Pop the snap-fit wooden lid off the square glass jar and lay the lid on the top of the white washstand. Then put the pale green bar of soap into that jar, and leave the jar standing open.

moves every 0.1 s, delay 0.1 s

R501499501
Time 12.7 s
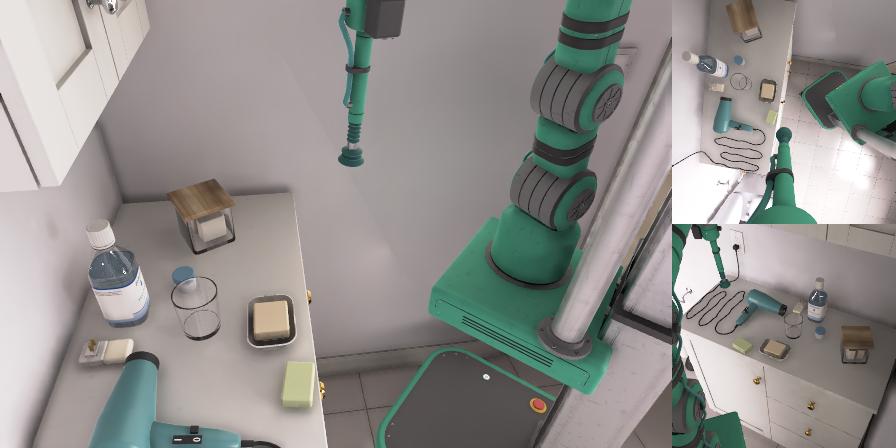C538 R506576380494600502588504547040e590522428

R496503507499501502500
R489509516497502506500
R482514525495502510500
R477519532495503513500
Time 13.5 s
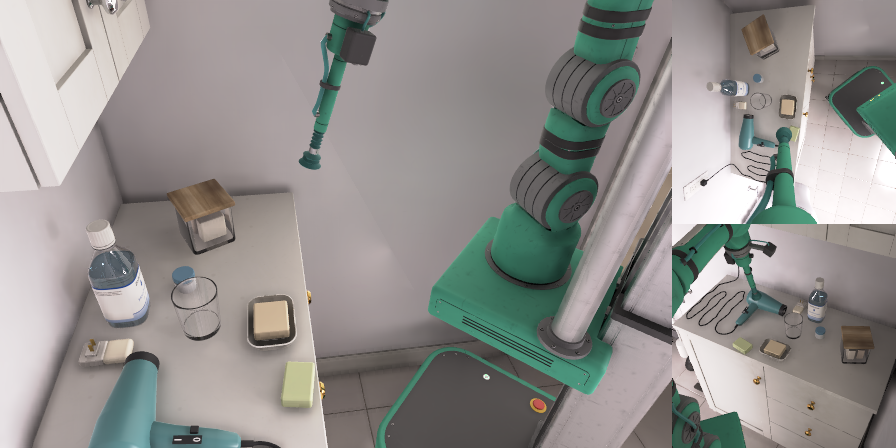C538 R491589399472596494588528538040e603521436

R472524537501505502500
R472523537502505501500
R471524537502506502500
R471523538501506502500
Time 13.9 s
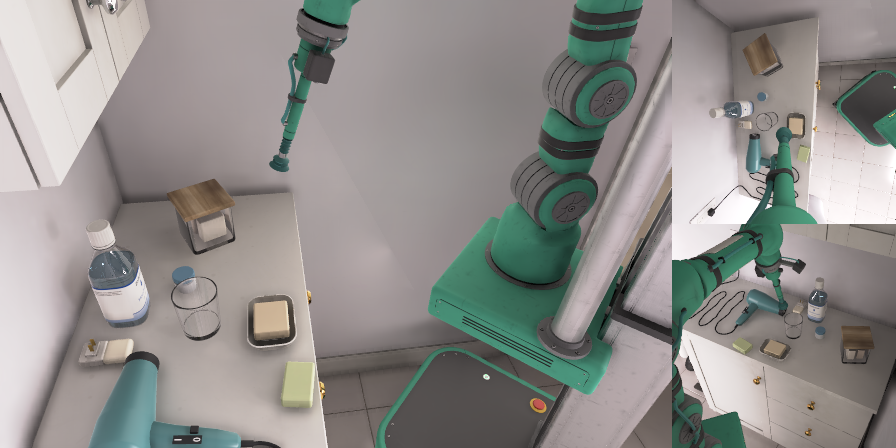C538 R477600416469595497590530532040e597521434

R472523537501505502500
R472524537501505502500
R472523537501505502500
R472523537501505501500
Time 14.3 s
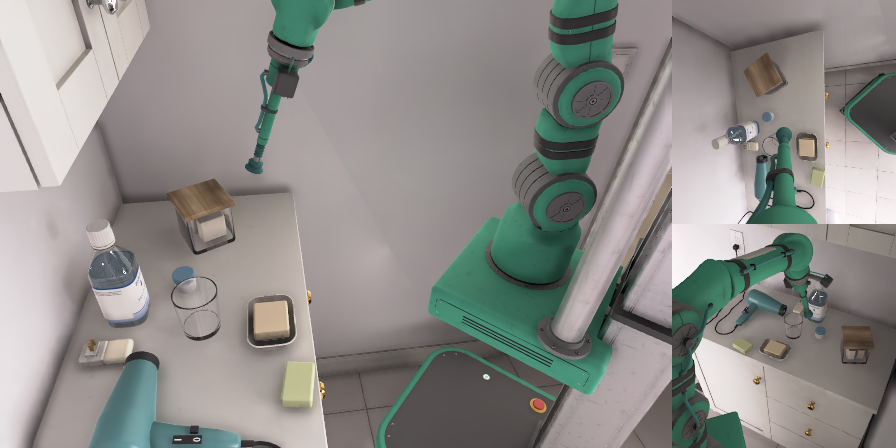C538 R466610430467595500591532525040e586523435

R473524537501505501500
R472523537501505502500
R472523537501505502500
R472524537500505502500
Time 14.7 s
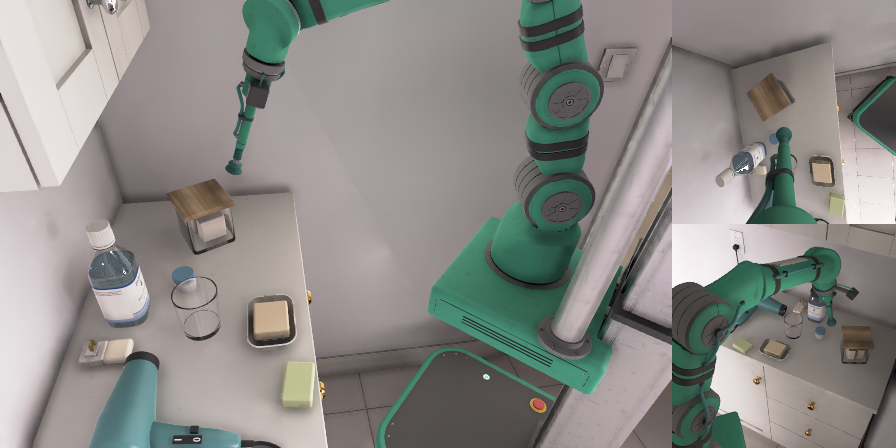C538 R451622448467594503593532518040e571526438

R475521534500505502500
R479517529501505502500
R486512519
R494505509
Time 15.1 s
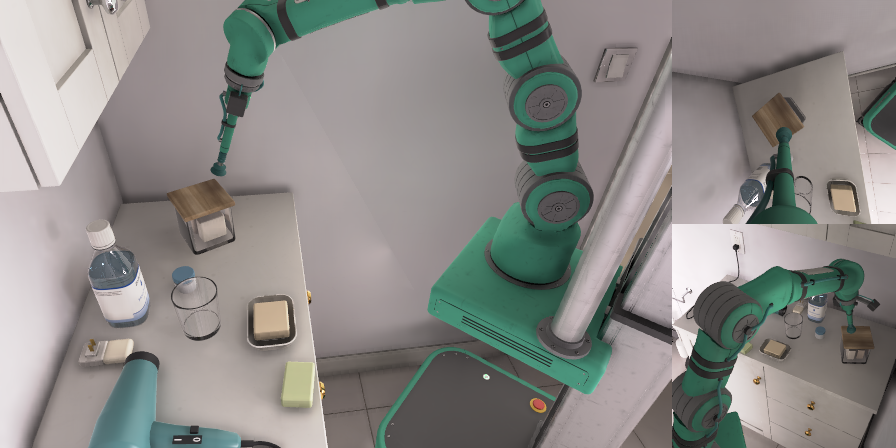C538 R440631462466594505594534511040e558532443

hold
hold
hold
hold
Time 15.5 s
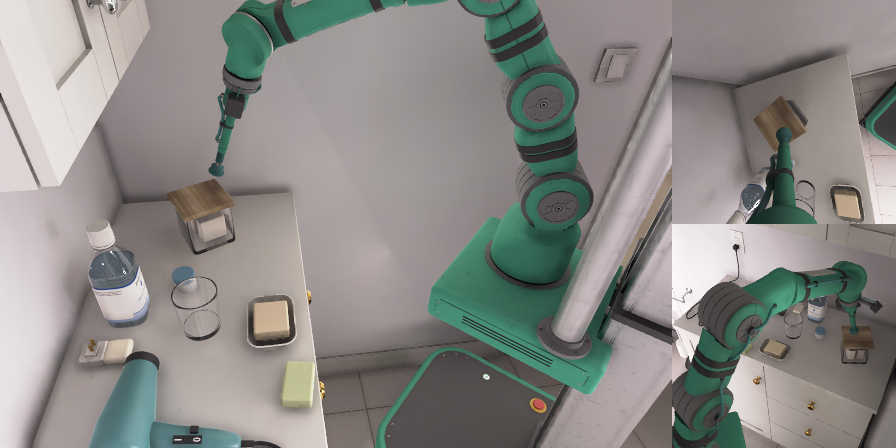C538 R439632463465594506593534511040e557533443

hold
R502497500
hold
hold
hold
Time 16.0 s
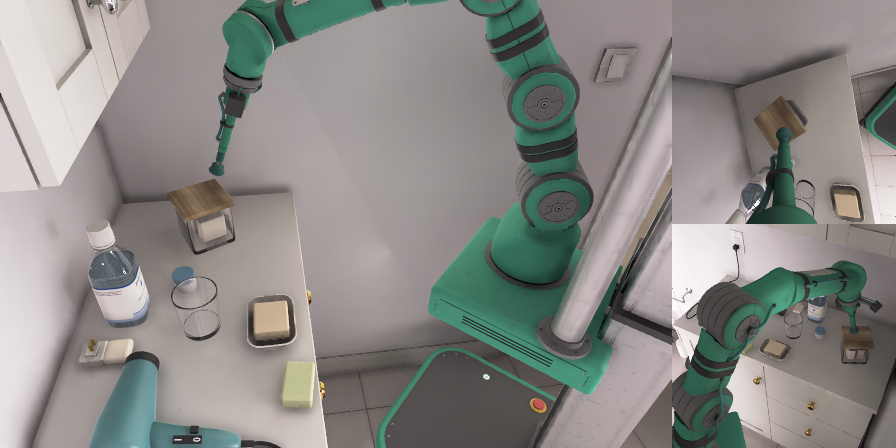C538 R439632463465593506593534511040e557533443

R499504500499500496460
R498510500498500492500
R495516501498500488500
R495518501498500486500
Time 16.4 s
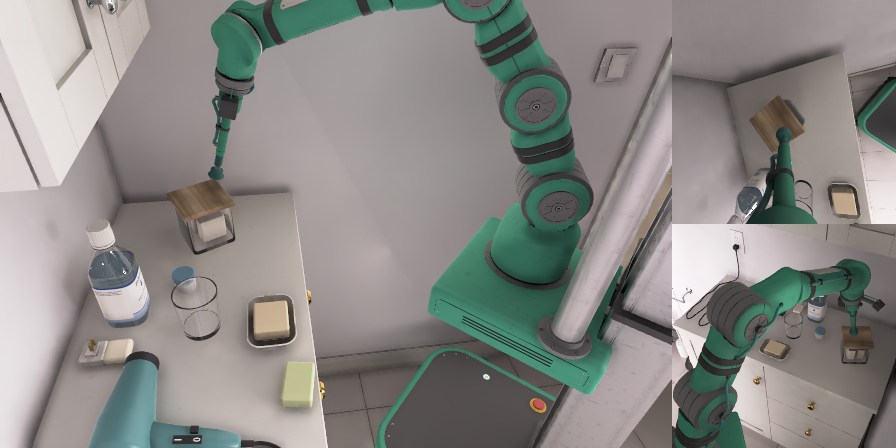C538 R438635463473596504596526511040e552536444

R495520500497500486500
R495518500497500486500
R496514500498500489500
R498511500499500492500
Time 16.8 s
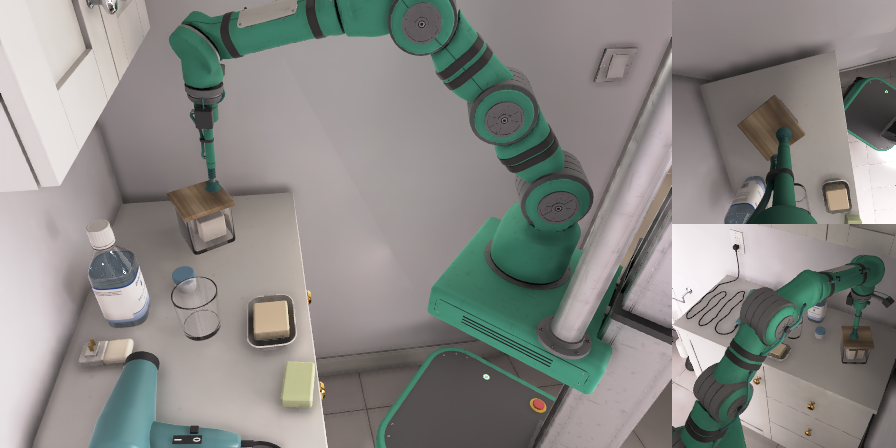C538 R435644463495600501599505510000e535549447

R500506500
R500505500
R501503500
R502504500
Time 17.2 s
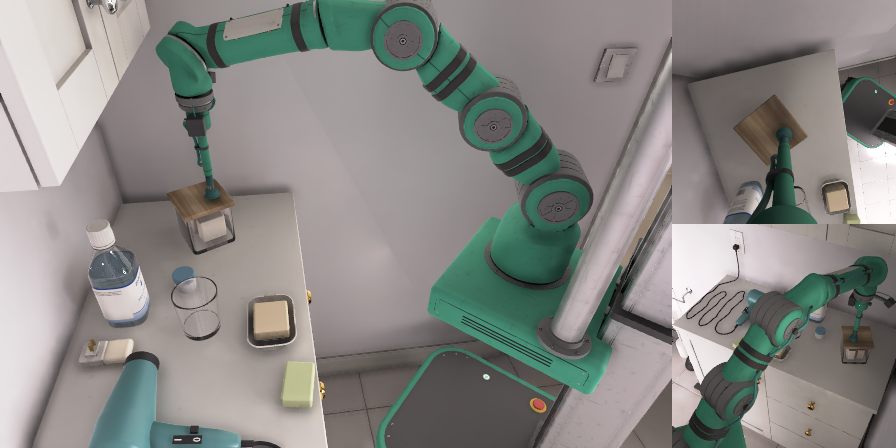C538 R434647463500600500599500510000e529555447

R501503500
R499498501
hold
hold
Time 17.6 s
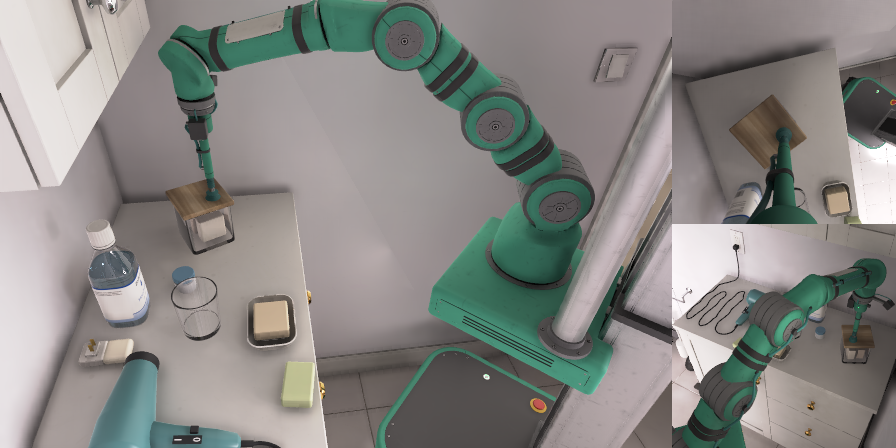C538 R435649463500600500599500510000e528555447

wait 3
R499500501
hold
hold
R499494501
R499487501
R499481501
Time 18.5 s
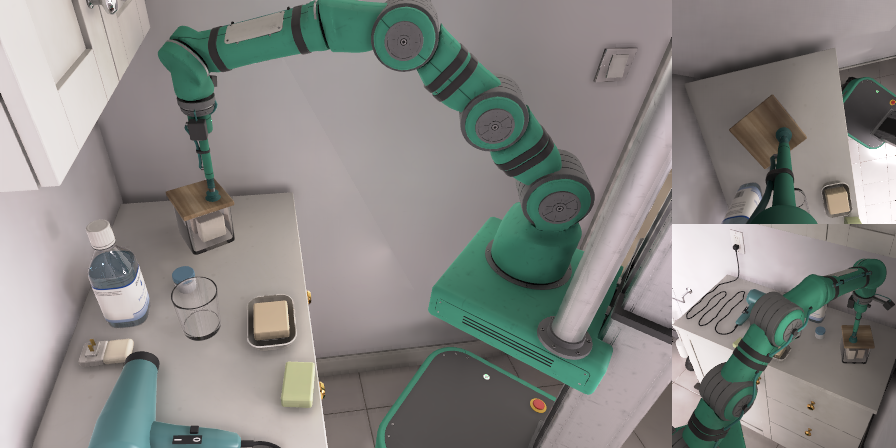C538 R435649463500600500599500510000e528555447

R499481501
R500488501499501499500
hold
hold
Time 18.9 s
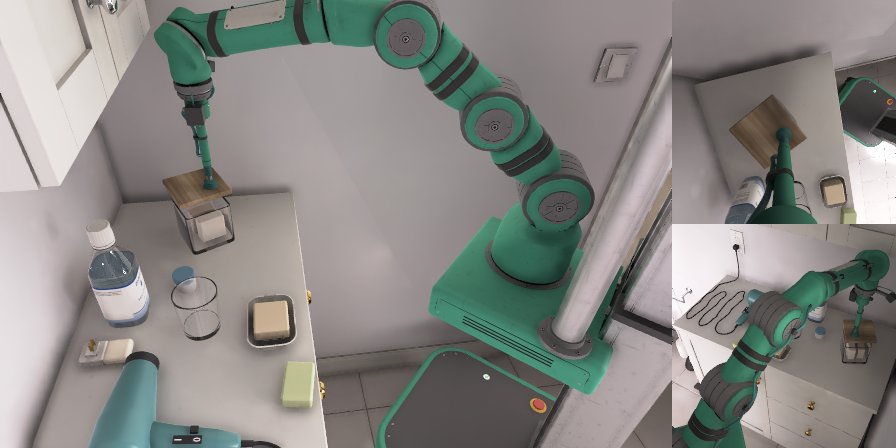C538 R435641463500600500600500510000e529555448

hold
R507499494501499504500
R515498487501499507500
R520496484501500509500
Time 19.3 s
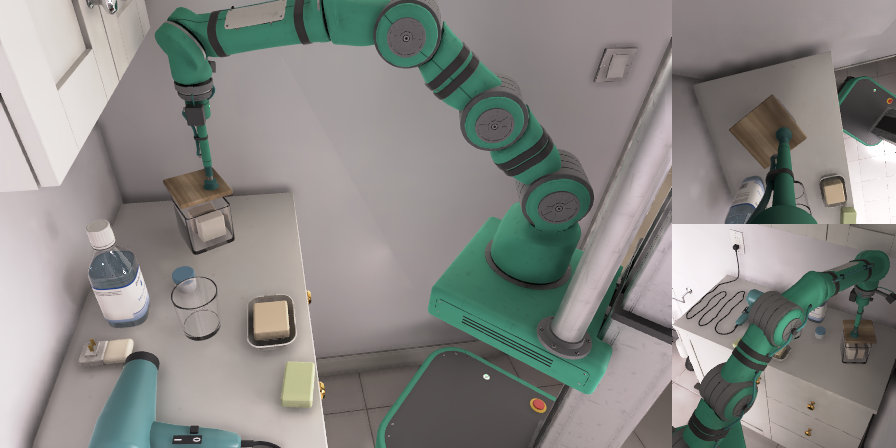C538 R436642462498600500599502510000e531552447

R521498484501500509500
R522498483501500509500
R523498482501500509500
R525498480500500510500
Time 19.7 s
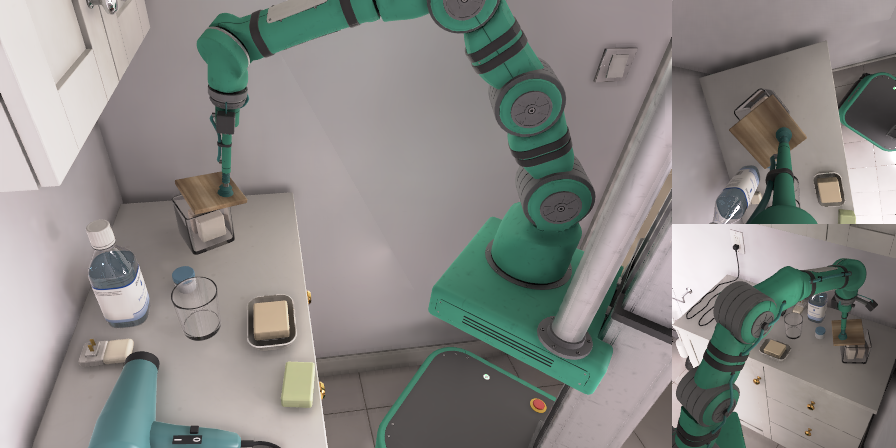C538 R445640454483599502598516510000e549537442

R527497478500500510500
R528498477500500509500
R529507476499500503500
R528518477498500495500
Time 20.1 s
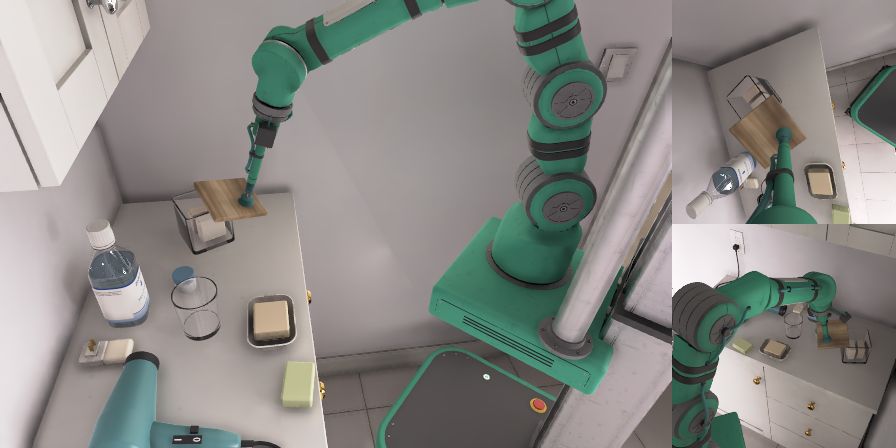C538 R458639445468595503594532510000e570528438

R517533485498500487500
R506545494498500483500
R500550499499500483500
R500546501499500486500
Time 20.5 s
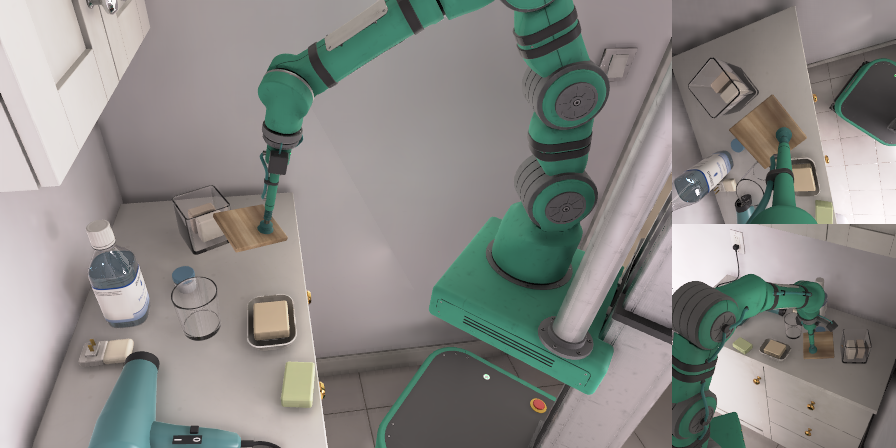C538 R466653438483599500598517510000e563531436

R500536501499500491500
R500525501500500495500
R500516500
R500512500500500500530
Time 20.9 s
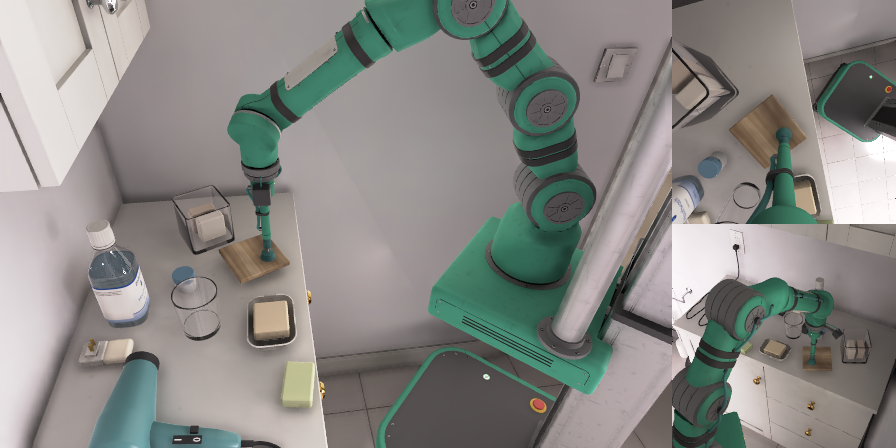C538 R466670438500600500600500509000e547540437

R500507501
hold
hold
hold
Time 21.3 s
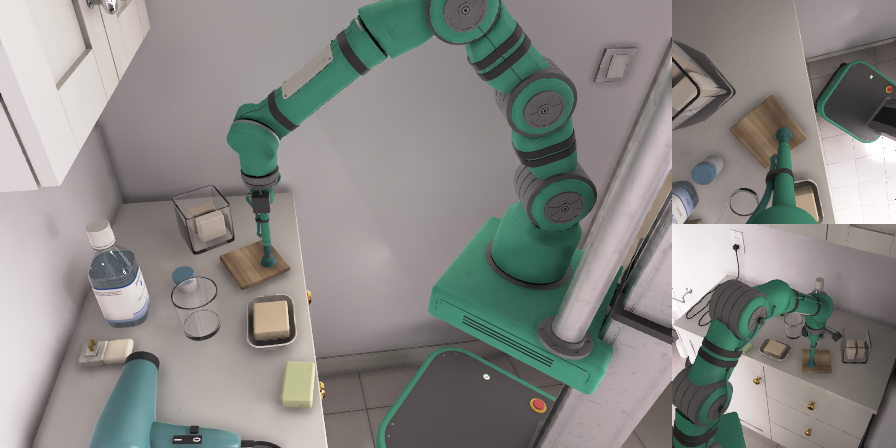C538 R466673438500600500600500509040e545541437

hold
hold
hold
R501485500500499503500
R501470500500498507500
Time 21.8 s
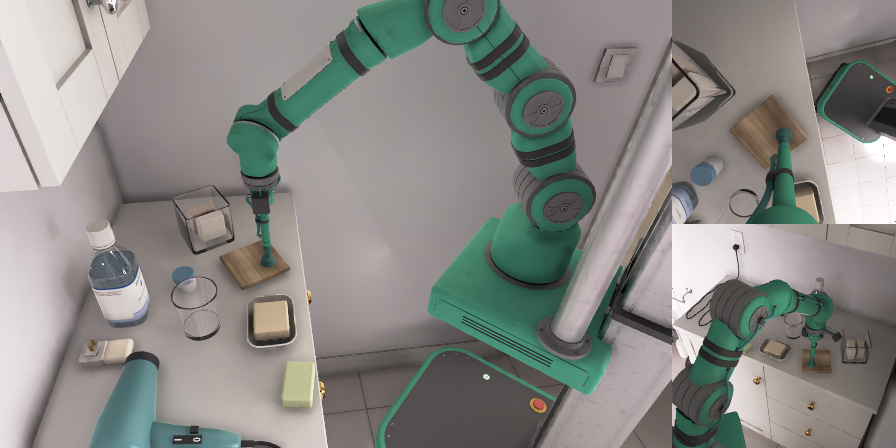C538 R466674438500600500600500509040e545541437

R501458499501498512500
R503455496501497515500
R505459488500497517500
R508468479499497516500
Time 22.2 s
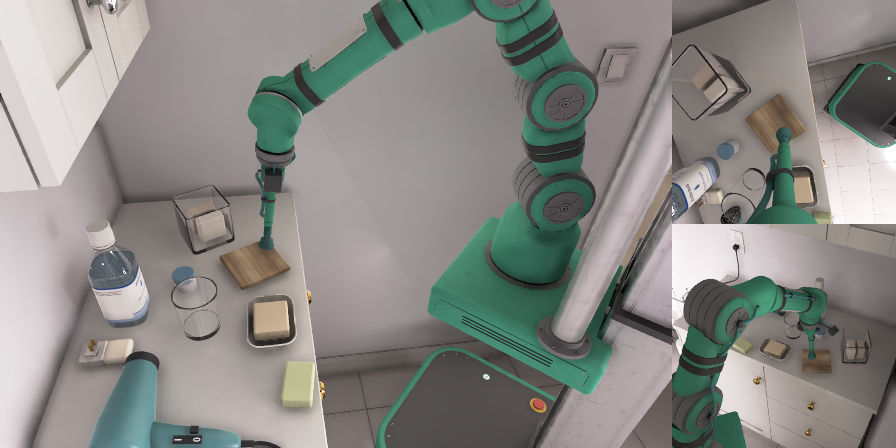C538 R466657437483598500598517513040e562532436

R512479466499496510500
R515489456498495503500e520491492
R517499451497496499500e509494492
R517504450497496499500
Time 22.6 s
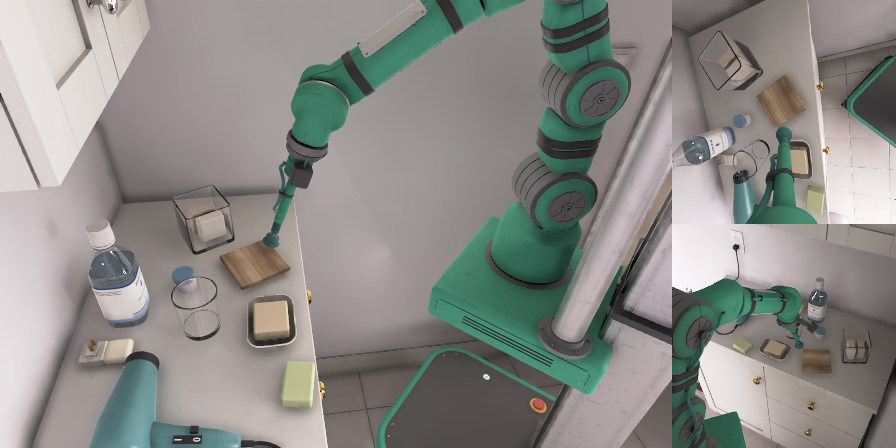C538 R472648422467594497593533518040e579525433

R518506450497496499500
R518504450496496499500
R517504450496496499500
R517505450496496499500
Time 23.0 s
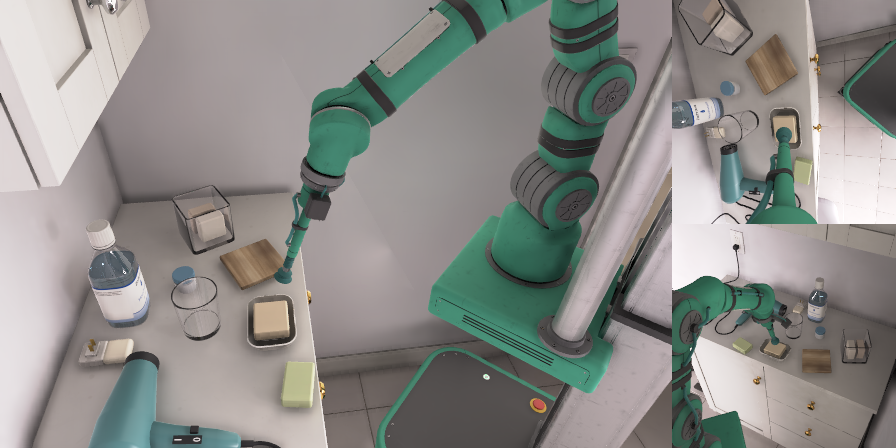C538 R480650400469595492592532522040e581525429

R518506451496496498500
R517505452496496498500
R515504457497496499500
R512503466497497499500
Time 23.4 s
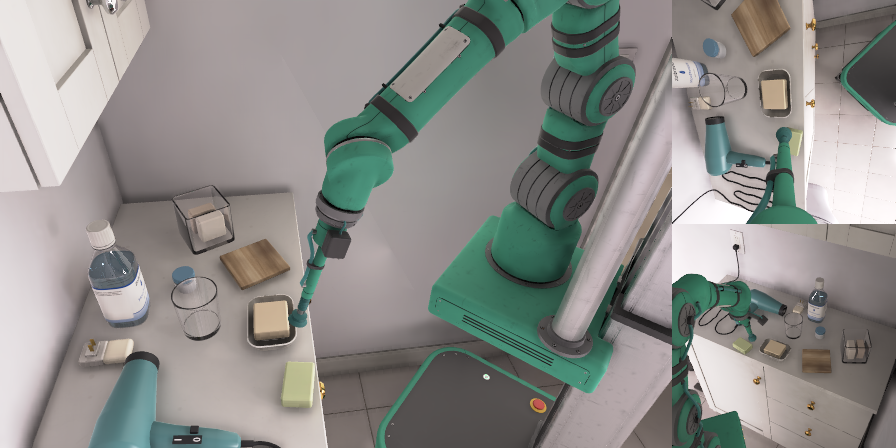C538 R488653378471595486591531526040e581526424

R507501482
R503500495
hold
hold
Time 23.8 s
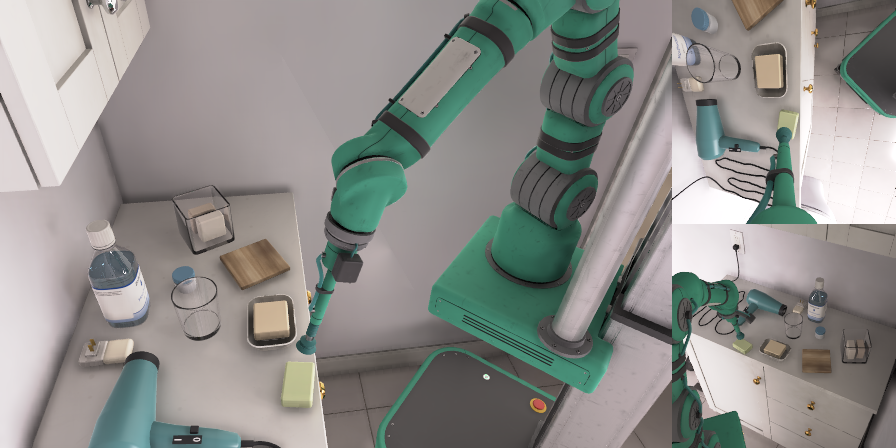C538 R491654368472595484591531528040e580526422

hold
hold
hold
R501498502
hold
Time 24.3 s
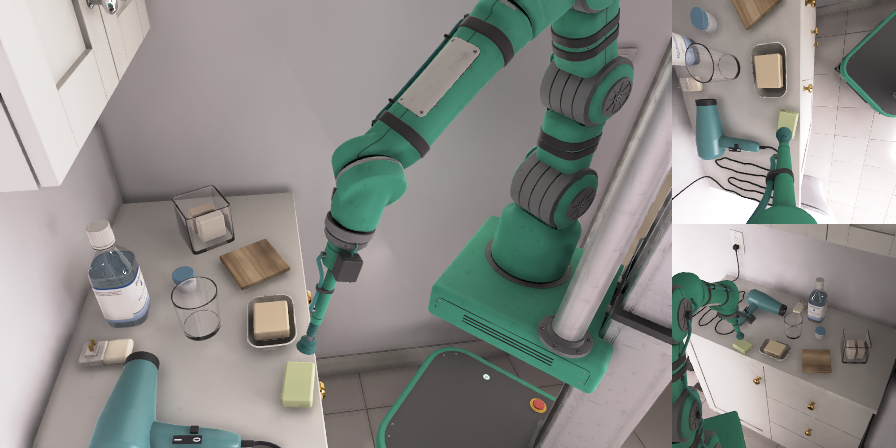C538 R491654368473595483591531528040e580526422

hold
hold
R498507499502500496460
R496515497505500492500
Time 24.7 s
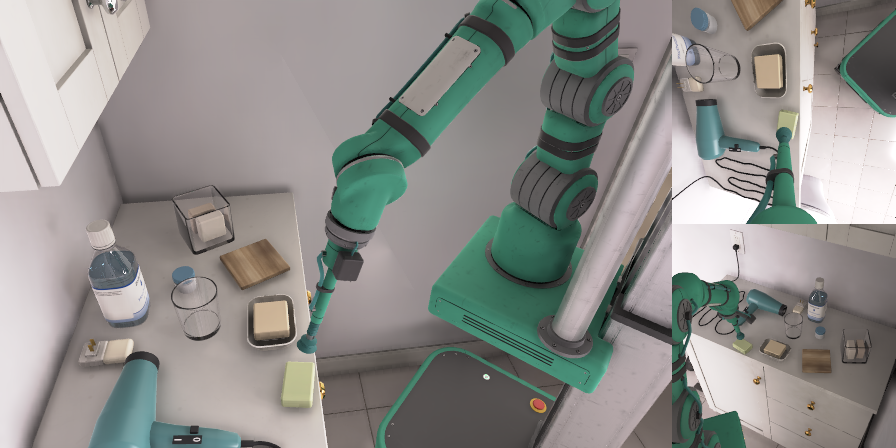C538 R491654368473595483591531528040e580526422

R493521495507500488500
R493523495508500486500
R494523496508500487500
R496520497506500490500
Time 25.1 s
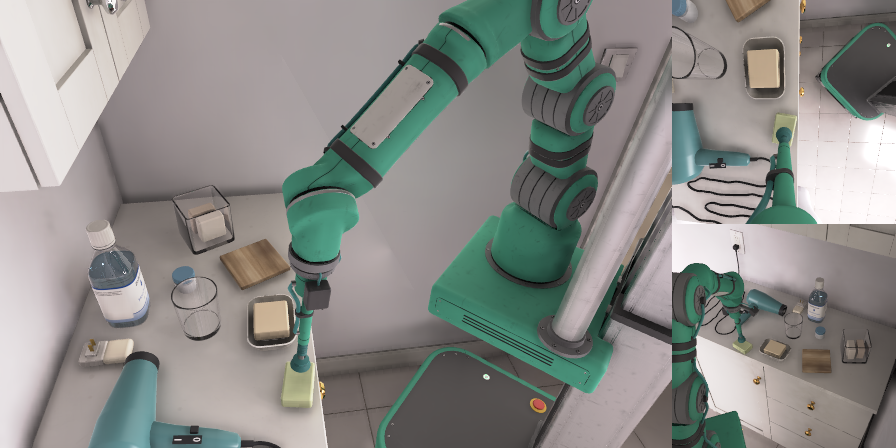C538 R488664366492600495595509530000e565533413

R498516499503500494500
R499512500501499497500
R500506501
hold
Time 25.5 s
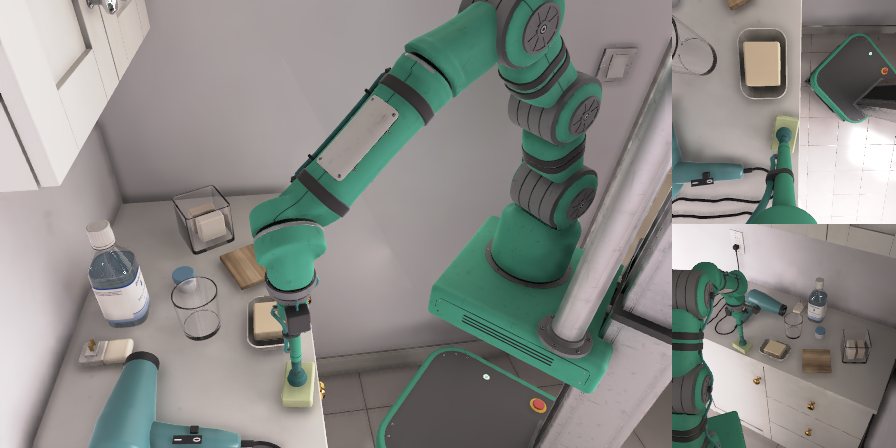C538 R487671365501600500595499531000e555539407

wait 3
R500500500
hold
hold
R499488500499502502500
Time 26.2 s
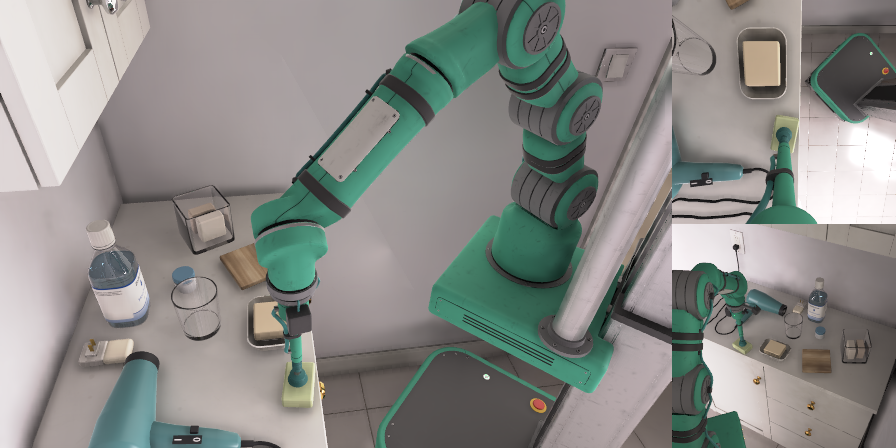C538 R487671365500600500595500531000e555540406

R499474500498503504500
R500461500495505508500
R500456501493507511500
R498456504492508512500
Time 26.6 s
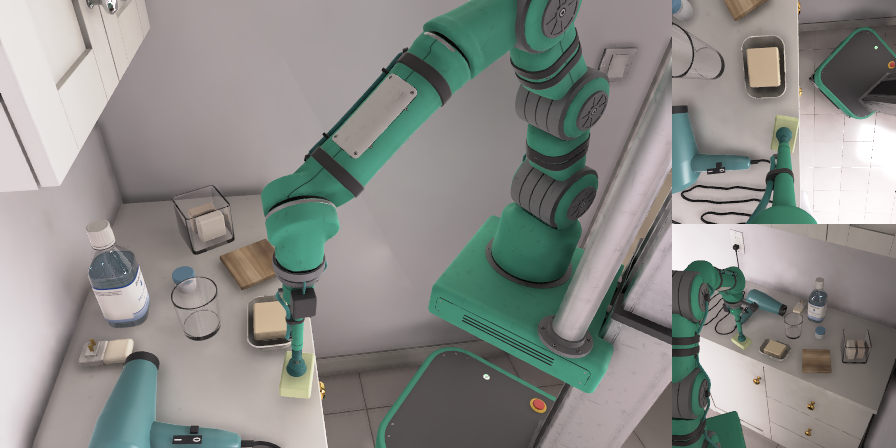C538 R487661365493600496596508526000e562534411

R496460508492509511500
R491464515493510509500
R486469522494510506500
R480477531497511503500
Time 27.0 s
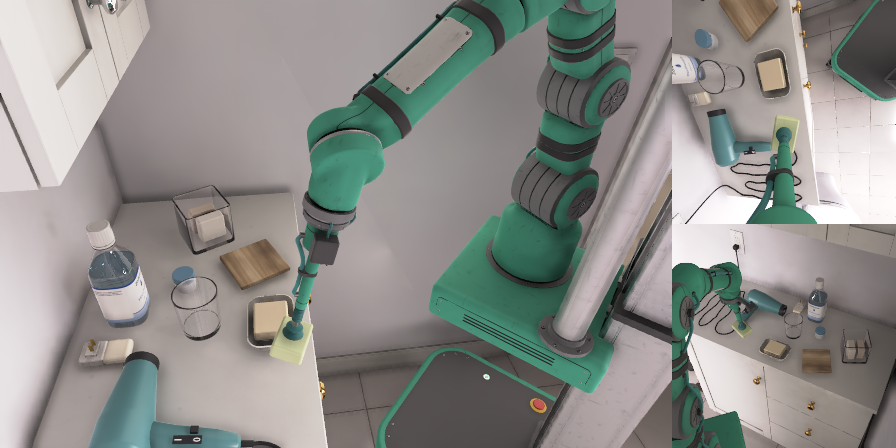C538 R486643369475596486596527511000e579526422

R476485540500511501500
R474493544501510500500
R473498545501510501500
R473500545501510501500
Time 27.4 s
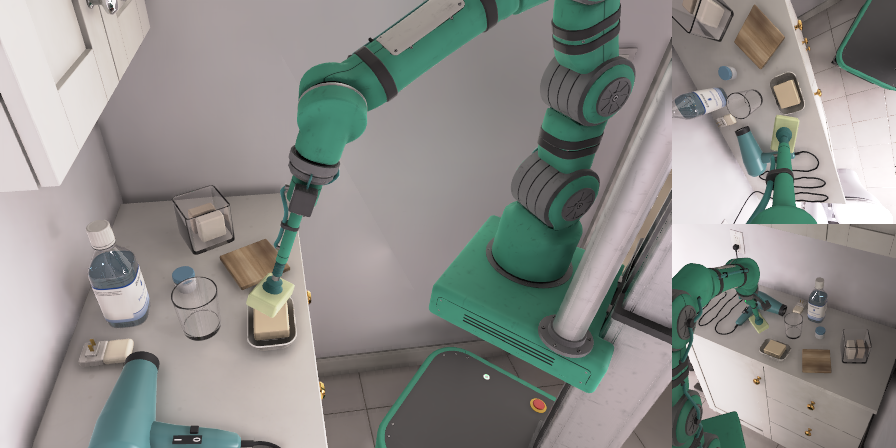C538 R476636385470595487595529495000e580525427

R473500544501510501500
R473500545501510501500
R473500545501510501500
R473500545501510501500
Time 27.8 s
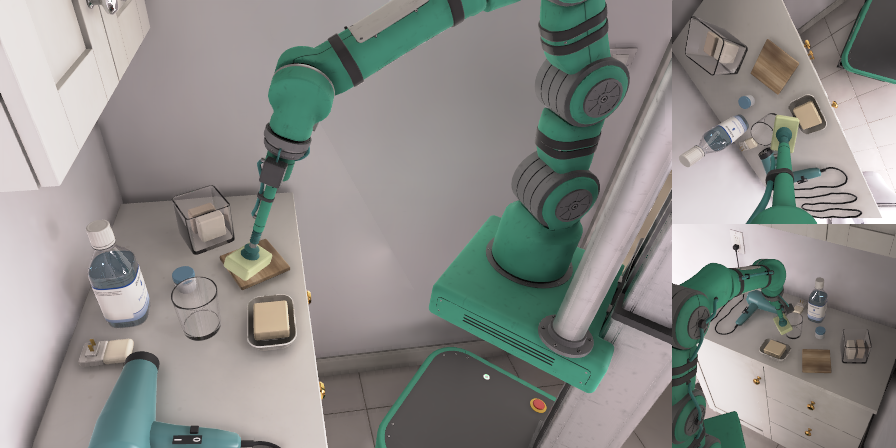C538 R465636402468594491594530482000e575526430

R473500545501509501500
R473500545500509501500
R474500545500510501500
R474500545501510501500
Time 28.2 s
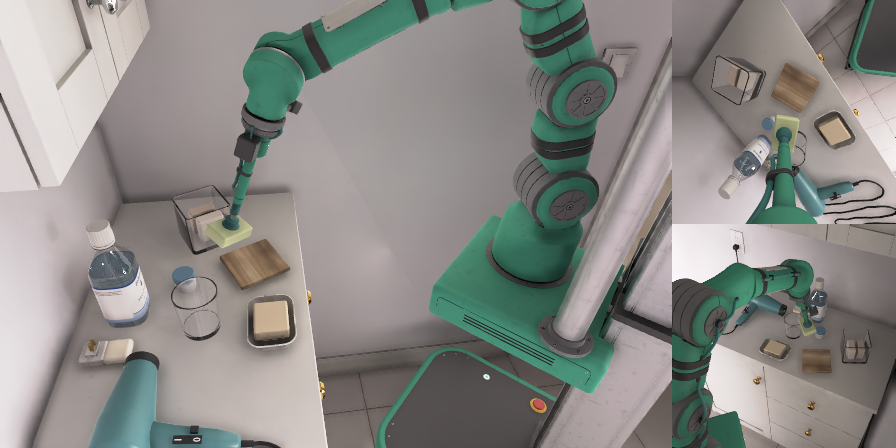C538 R452636425466594497589531467000e567529433

R474500545501510501500
R473501545500510501500
R474501544500509501500
R476503541499508497500
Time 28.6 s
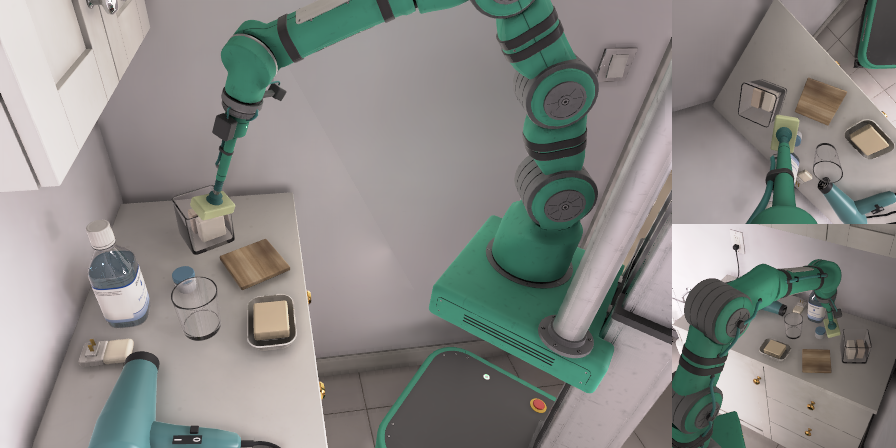C538 R442636442465594501584531455000e557533438

R478506537499508493500
R481509530499507491500
R486507523499505491500
R492504514499503495500
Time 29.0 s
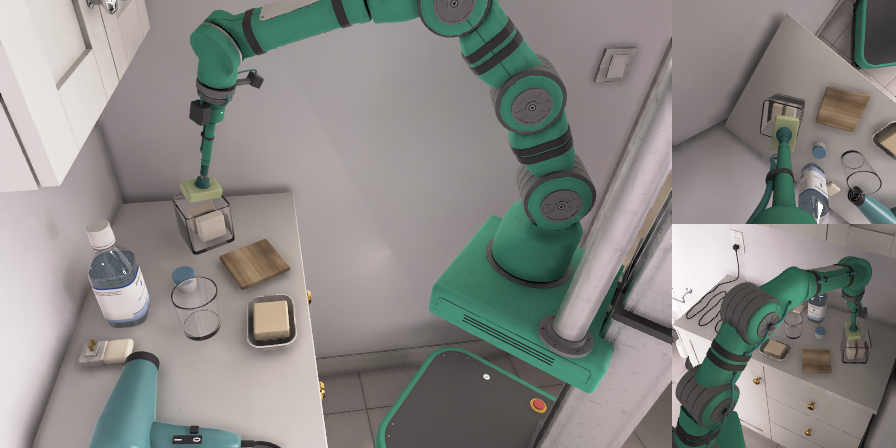C538 R430638461475597504579523444000e542542444

R497502505
hold
hold
hold
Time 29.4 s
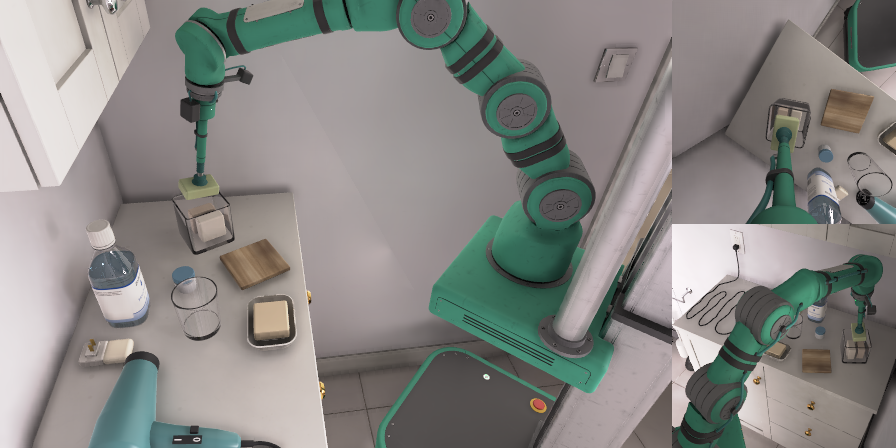C538 R429639464479598504579519441000e537546446

hold
hold
R498500501
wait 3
R499510501499500497500
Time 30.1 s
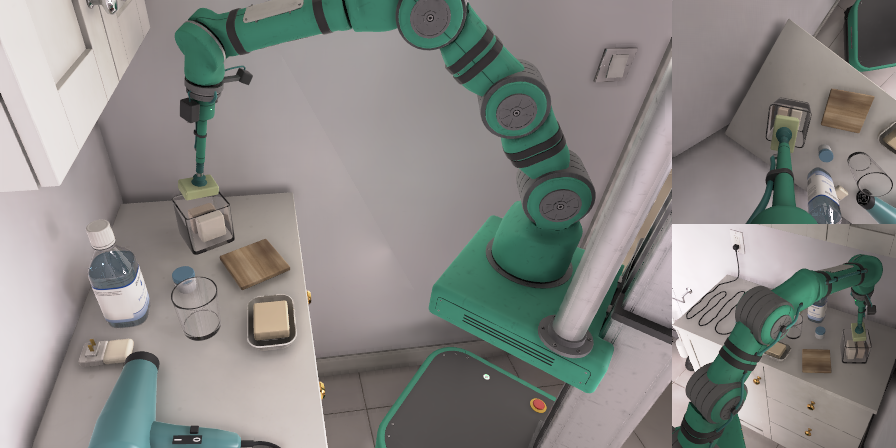C538 R428640464479598504579519441000e537547446

R498520501498500493500
R497526501498500492500
R498523501499501493500
R499518500499501495500
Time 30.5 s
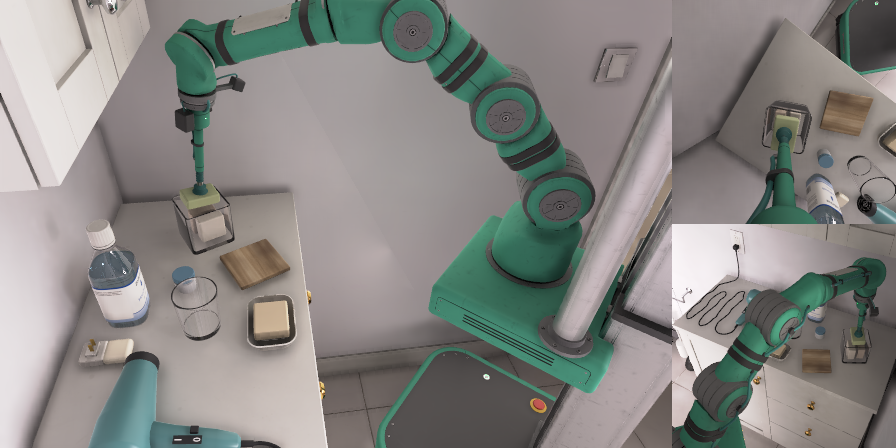C538 R428645464486599502580512441000e530553448

R499513500499500496500
R500510501500500497500
R500508501500500497500
R500505501
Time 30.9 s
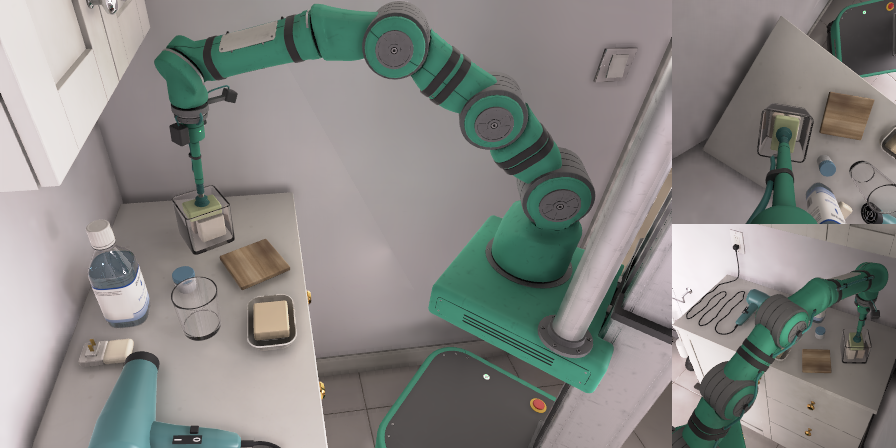C538 R428654464495600501580505440000e525559448

hold
hold
R500504500500500500530
hold
